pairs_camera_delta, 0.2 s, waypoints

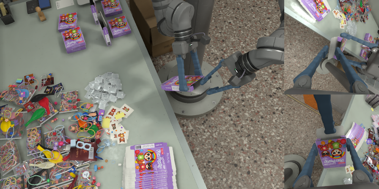R 184 -49 951, 23 91 35, -63 41 -66, 101. L 234 -30 907, -52 37 77, -55 -83 3, 24. Camera 1013, -8 -50 -86

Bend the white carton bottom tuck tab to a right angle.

R: grip=-13 | L: position x=-2 y=+3 z=+7 rotation rx=-0.1 ry=+0.4 rz=-0.2
